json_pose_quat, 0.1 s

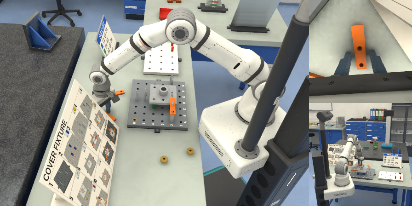R 389 544 863, 0 0 -100, -45 89 0, 40. Base. Camera -497 772 1816, 63 -34 -70, -44 -90 4
{"arm": {"position": [0.389, 0.544, 0.863], "rotation": [0.001, -0.231, 0.973, -0.001], "gripper": 0.040}, "base": [0.000, 0.000, 0.000]}

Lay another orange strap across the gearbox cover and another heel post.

{"arm": {"position": [0.389, 0.544, 0.864], "rotation": [0.001, -0.235, 0.972, -0.001], "gripper": 0.012}}
